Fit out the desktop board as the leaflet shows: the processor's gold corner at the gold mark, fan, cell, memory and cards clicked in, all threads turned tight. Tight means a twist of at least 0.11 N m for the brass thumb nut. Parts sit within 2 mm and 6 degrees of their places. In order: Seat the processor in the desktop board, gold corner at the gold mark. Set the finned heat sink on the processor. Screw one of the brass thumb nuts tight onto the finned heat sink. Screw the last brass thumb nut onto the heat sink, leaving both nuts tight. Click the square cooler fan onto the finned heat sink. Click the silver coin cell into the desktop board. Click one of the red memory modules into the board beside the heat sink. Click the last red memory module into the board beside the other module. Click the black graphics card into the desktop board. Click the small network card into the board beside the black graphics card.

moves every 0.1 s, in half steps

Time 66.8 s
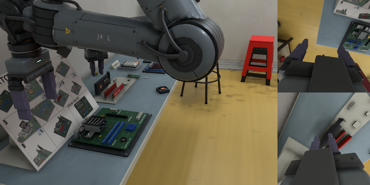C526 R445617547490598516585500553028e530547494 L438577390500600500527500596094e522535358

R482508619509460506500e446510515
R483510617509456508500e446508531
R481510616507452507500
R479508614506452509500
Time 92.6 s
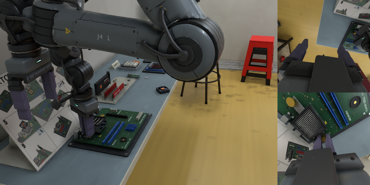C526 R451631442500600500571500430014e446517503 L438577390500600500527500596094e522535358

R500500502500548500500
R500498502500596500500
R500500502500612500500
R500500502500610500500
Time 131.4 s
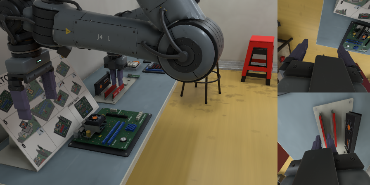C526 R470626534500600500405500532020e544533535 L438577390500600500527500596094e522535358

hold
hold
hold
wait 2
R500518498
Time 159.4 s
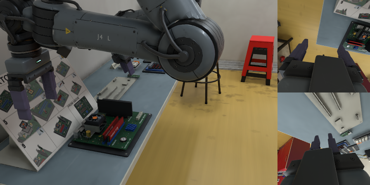C526 R484617547524592532428495569028e546537524 L438577390500600500527500596094e522535358

R498518589514454490500e494420653
R495522593516452493500e478408642
R491522602517450495500e464404628
R494522611517448495500e460416598
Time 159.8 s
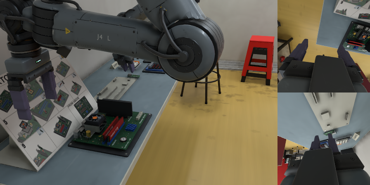C526 R483621568515585550408494538028e541519555 L438577390500600500527500596094e521535358

R492526608517448497500e458432572
R494530590514460501500e464464540
R496534564
R497528530
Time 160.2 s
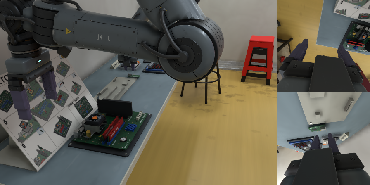C526 R482628589501579561401493511028e534511564 L438577390500600500527500596094e521535358

R497514506
R500504500500500500500
hold
hold
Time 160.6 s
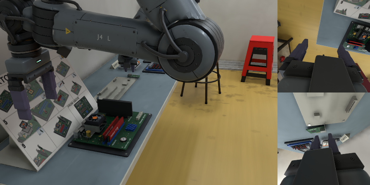C526 R482629590501579561401493511028e533512563 L438577390500600500527500596094e521535358

R498500498
hold
hold
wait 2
R501514508500498500500
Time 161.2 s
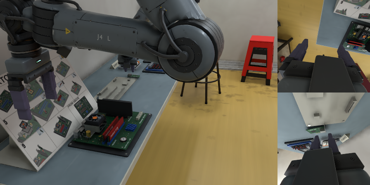C526 R482629590501580561401493511028e533512563 L438577390500600500527500596094e521535358

R501528518
R500530520
R499524518
R500516512
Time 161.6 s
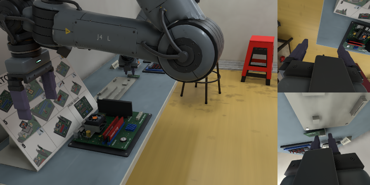C526 R482635594500579561401493510028e531515561 L438577390500600500527500596094e521535358

R501508506
hold
hold
R500500500500500500480
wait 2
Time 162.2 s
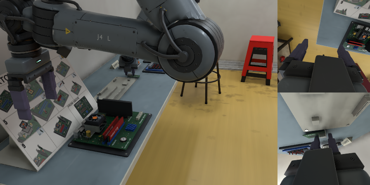C526 R482636595500580561401493510028e531516561 L438577390500600500527500596094e521535358

hold
hold
hold
hold
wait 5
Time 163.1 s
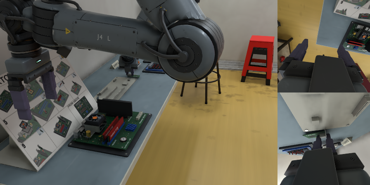C526 R482636595500579561401493510017e531516561 L438577390500600500527500596094e521535358

R500470498
R499438492
R496426479
R492432458496500501500
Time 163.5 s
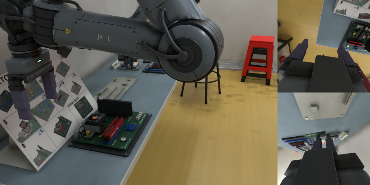C526 R481624591500580560401492510017e534508565 L438577390500600500527500596094e521535358

R488446431484502501500
R486460410467504502500
R482476389448506505500
R480488374436508506500
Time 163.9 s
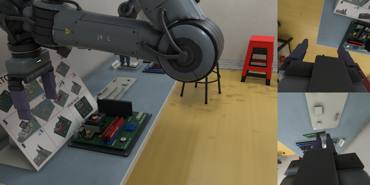C526 R478616570498594535401493515017e539503567 L438577390500600500527500596094e521535358

R480496368432508506500
R480496364431508508500
R478494364433508510500
R476492363435508510500
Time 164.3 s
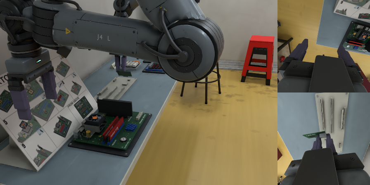C526 R473614541493599487403496523017e540505565 L438577390500600500527500596094e521535358

R474492363439508511500
R476490367443508512500
R475490369451506511500
R474494375457504510500
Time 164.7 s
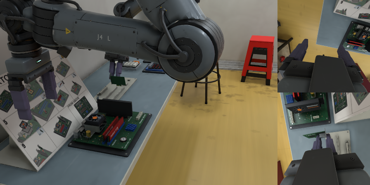C526 R468612512484586451404499529017e542513559 L438577390500600500527500596094e521535358

R474508387459504511500
R479526407459506511500
R485548440474504507500
R493562472
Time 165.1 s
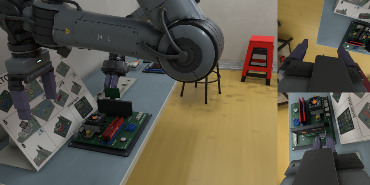C526 R464620495477571433405500532017e539525549 L438577390500600500527500596094e521535358

R498554491
R498536498
R500518500
hold
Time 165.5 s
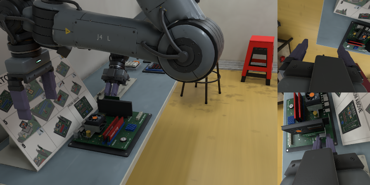C526 R464627494477571433405500532017e536529546 L438577390500600500527500596094e521535358

hold
hold
hold
R500506502
R502510502
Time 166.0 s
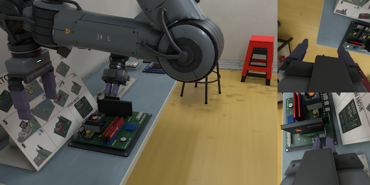C526 R464628495477571433405500532017e536529546 L438577390500600500527500596094e521535358

R500512498
R500512498502500500500
R498514500504500501500
R498516500506502501500
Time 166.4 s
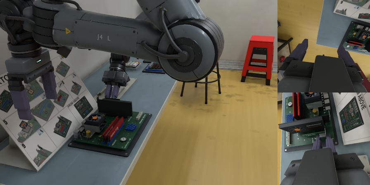C526 R464629494478571433405500532017e535530545 L438577390500600500527500596094e521535358

R498514500
hold
hold
R498506500502500500500
R500500500500500500510
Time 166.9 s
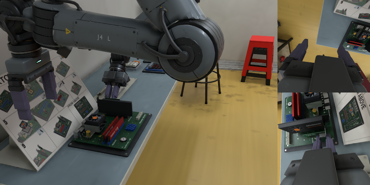C526 R464629494478571433405500532017e535530545 L438578390500600500527500596094e521535358

R500500500500500500509
hold
hold
hold
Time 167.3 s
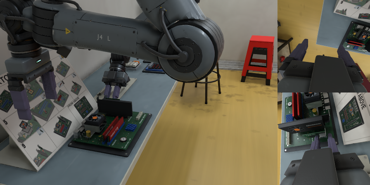C526 R464629494478571433405500532026e535530545 L438577390500600500527500596094e521535358

hold
R500498502
R502490511
R507480520
R508476524
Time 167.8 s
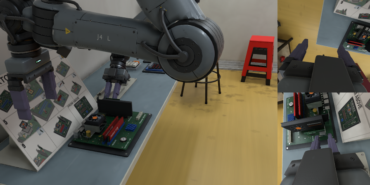C526 R465626497478571433405500532026e536528547 L438577390500600500527500596094e521535358

R508472522
R504458511
R502444500500502500500
R500446488507514497500
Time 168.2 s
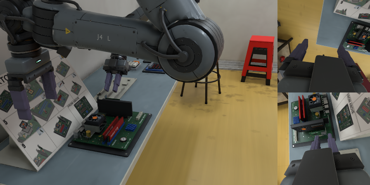C526 R466616499476572435406500534026e540523551 L438577390500600500527500596094e521535358

R499456484513528494487
R499474486521548488500e569486470
R495492493526566482500
R499502496526572478500
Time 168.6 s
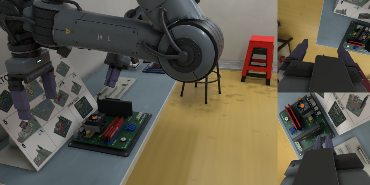C526 R465612496464584460426501568013e554520545 L438577390500600500527500596094e521535358

R501506496525574474500
R503508496522574469500
R507510493516574466500
R510510492512574466500
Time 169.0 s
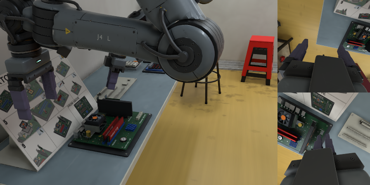C526 R467613496472596492474501597013e561526528 L438577390500600500527500596094e521535358

R508510489507572465500
R509510485501572464500
R509510483498568465500
R508520479498546475500
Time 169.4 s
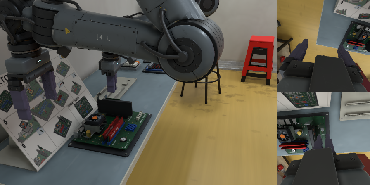C526 R469615493494600501521501598013e558535507 L438577390500600500527500596094e521535357

R504530478498524487500
R502522488
hold
R500500502500500500500
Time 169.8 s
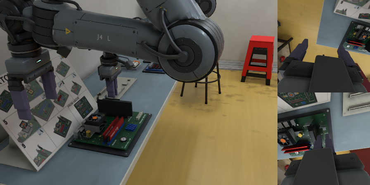C526 R469619490500600500532500595013e554538505 L438577390500600500527500596094e521535358

hold
hold
R500520498
R500536498
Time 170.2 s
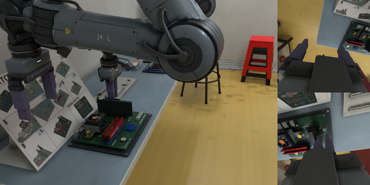C526 R469622490500600500532500595013e554538505 L438577390500600500527500596094e521535358

R500530500
R500516500
hold
hold
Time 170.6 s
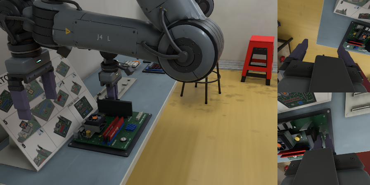C526 R469625490500600500532500595013e553539505 L438577390500600500527500596094e521535358

R500500500500498500486
R500500500
R500500500500500500500
hold
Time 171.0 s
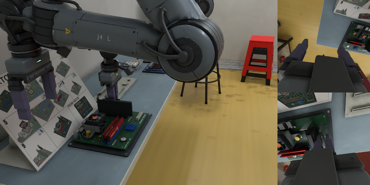C526 R469625490500600500531500595012e553539506 L438577390500600500527500596094e521535358

hold
hold
hold
hold
R500508500
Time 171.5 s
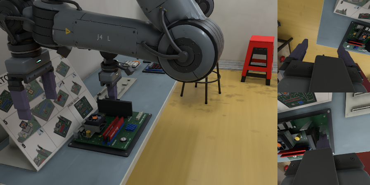C526 R469625490500600500531500595000e553539505 L438577390500600500527500596094e521535358

R500518500
R500528500
R500534502
R500532502
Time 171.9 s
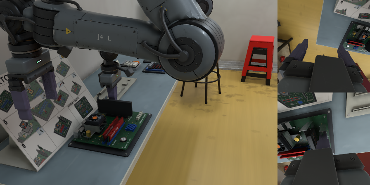C526 R469627490500600500531500595000e552539505 L438578390500600500527500596094e521535358

hold
hold
R500512502
R500500502
R500498502
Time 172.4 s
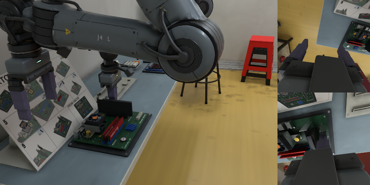C526 R469627490500600500531500595000e552539506 L438578390500600500527500596094e521535358

R500496502
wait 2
R500498500
R500500500500500500512
hold
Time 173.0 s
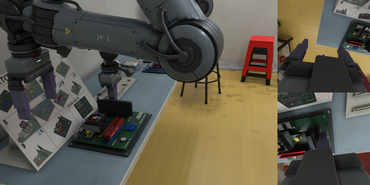C526 R469627490500600500532500595000e552539505 L438577390500600500527500596094e521535358

hold
hold
hold
L500500500
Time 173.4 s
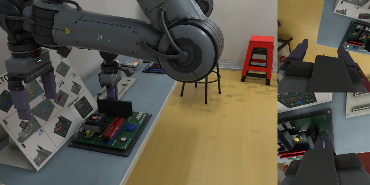C526 R469627490500600500532500595012e552539505 L438577390500600500527500596094e521535358

R500496500
R500478500
R500456500
R500434500
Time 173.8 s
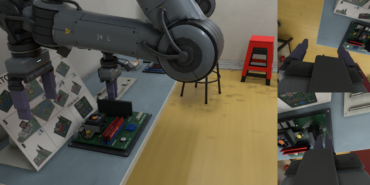C526 R469620490500600500531500595012e554538505 L438577390500600500527500596094e521535358

R500420500
R500416500
R500422500500500500540
R500438500500500500540
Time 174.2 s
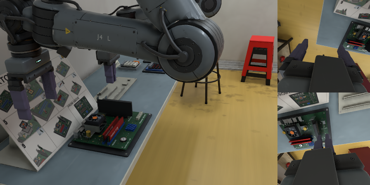C526 R469602490500600500531500595012e558536501 L438577390500600500527500596094e521535358

R500458500500500500540
R500480500500500500540
R500494500500500500536
hold
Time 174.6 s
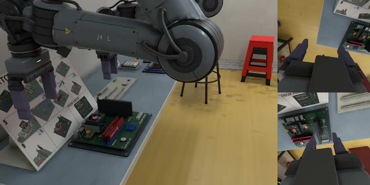C526 R469598490500600500531500595052e559535500 L438577390500600500527500596094e521535358

hold
hold
hold
hold
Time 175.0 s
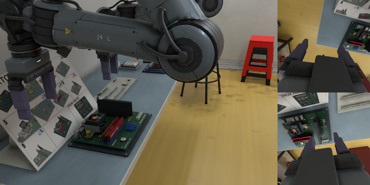C526 R469598490500600500531500595059e559535500 L438577390500600500527500596094e521535358

hold
hold
hold
hold
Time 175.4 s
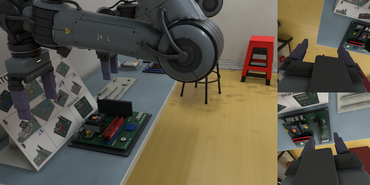C526 R469598490500600500531500595059e559535500 L438577390500600500527500596094e521535358

hold
hold
hold
hold
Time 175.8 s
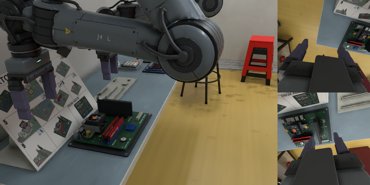C526 R469598490500600500531500595059e559535500 L438577390500600500527500596094e521535358

done
